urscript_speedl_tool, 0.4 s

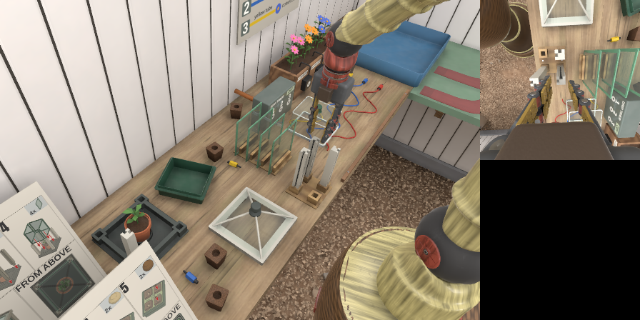R 255 665 764, 0 100 1, -80 -1 60, 36. Camera 879, 3 72 69, 100 -5 0

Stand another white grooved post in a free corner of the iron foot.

speedl(in_tool([0.004, 0.005, 0.035, 0.00, 0.00, 0.00]), a=5)
rq_move(186)
